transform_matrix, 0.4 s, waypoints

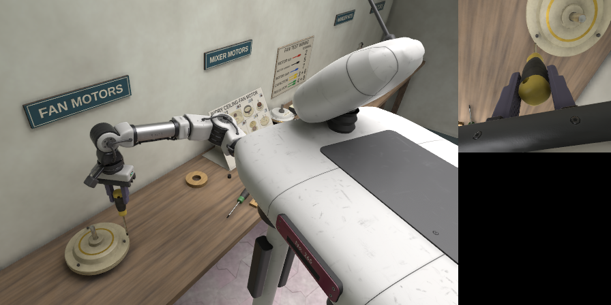R 563 412 242, -1 -1 -100, 55 84 -1, 33. Base. Camera -200 433 919, 73 -38 -57, -43 -90 5
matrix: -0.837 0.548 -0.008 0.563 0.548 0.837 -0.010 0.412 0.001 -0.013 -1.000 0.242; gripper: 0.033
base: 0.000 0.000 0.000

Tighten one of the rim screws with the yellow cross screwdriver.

matrix: -0.942 -0.337 0.008 0.563 -0.337 0.942 -0.003 0.413 -0.006 -0.005 -1.000 0.242; gripper: 0.024
